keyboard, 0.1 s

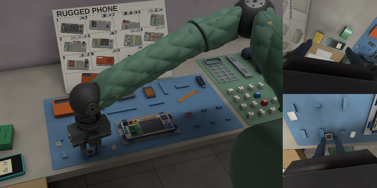R -117 729 602, 0 100 0, 89 0 46, 30. L -490 509 589, 0 100 0, 88 0 47, 110. Camera 1506, 3 64 77, 100 -4 0

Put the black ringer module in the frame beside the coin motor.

R> d1 x12
